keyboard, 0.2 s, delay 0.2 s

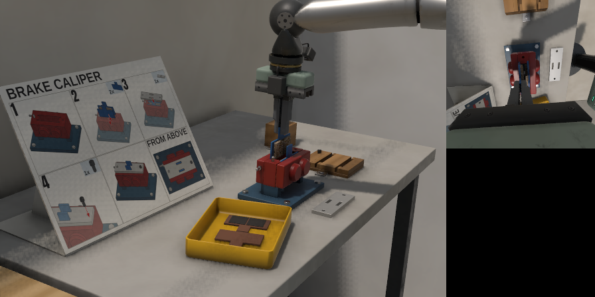R 135 382 1344, 0 100 0, 85 0 -53, 3. Camera 524, 1 31 95, 100 -4 0

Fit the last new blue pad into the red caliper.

> f21 x3
